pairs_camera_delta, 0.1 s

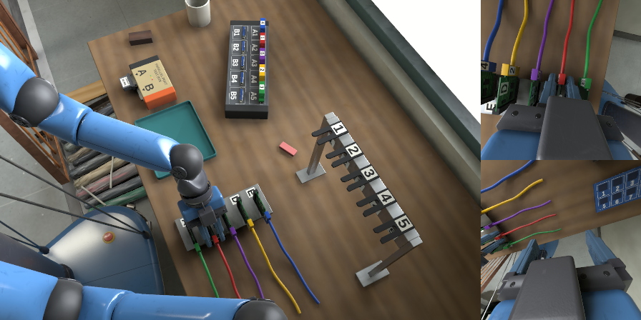R 29 320 717, 1 45 89, 29 85 -44, 94. L -62 181 948, 23 79 56, -90 39 -18, 22. Base. Camera 966, -1 -45 -89

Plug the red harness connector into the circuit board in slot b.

R: position x=+0 y=+0 z=+0 | L: position x=+0 y=-1 z=-2 | base forward=+0 left=+0 turn_left=+0.0
